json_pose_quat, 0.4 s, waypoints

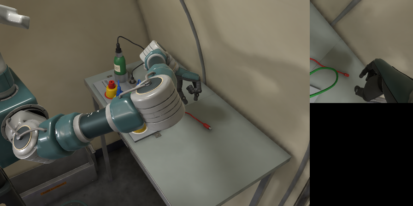R 574 -235 140, -7 -41 -91, 95 -29 6, 13, tips 15 27 124, 15 67 126, 7 44 74, -10 40 66, -21 39 59. Base. Camera -13 -707 794, 49 56 -67, 75 -66 0
{"arm": {"position": [0.574, -0.235, 0.140], "rotation": [0.148, 0.790, 0.575, -0.151], "gripper": 0.013, "thumb": [0.015, 0.027, 0.124], "index": [0.015, 0.067, 0.126], "middle": [0.007, 0.044, 0.074], "ring": [-0.010, 0.040, 0.066], "little": [-0.021, 0.039, 0.059]}, "base": [0.000, 0.000, 0.000]}

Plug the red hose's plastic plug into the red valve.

{"arm": {"position": [0.617, -0.270, 0.043], "rotation": [0.200, 0.661, 0.702, -0.177], "gripper": 0.014, "thumb": [0.015, 0.026, 0.125], "index": [0.015, 0.066, 0.126]}}
